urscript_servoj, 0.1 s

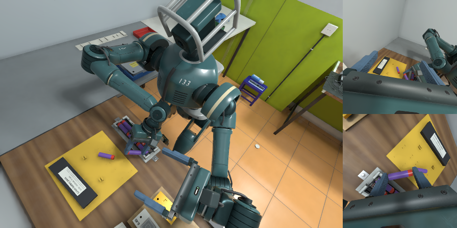R joints 107 -4 -98 105 -105 88 47, 390 95 73, 51 -2 -86, 76 -45 46, 64. L joints 49 35 13 100 -72 96 -25, 453 252 306, 28 -95 -16, -96 -29 2, 110. Torso joints 257. Base. Camera 567 331 715, -52 -34 -78, -70 70 16
servoj([1.8595, -0.0666, -1.7052, 1.8279, -1.8291, 1.5427, 0.8151]) # right
rq_move(107) # right
servoj([0.8563, 0.6158, 0.2273, 1.7406, -1.2558, 1.6750, -0.4346]) # left
rq_move(0) # left
set_torso([0.257])
set_base([0.000, 0.000, 0.0000])

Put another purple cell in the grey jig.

servoj([1.8226, -0.0600, -1.6605, 1.9038, -1.8490, 1.6031, 1.3160]) # right
rq_move(133) # right
set_base([0.000, 0.000, -0.0001])
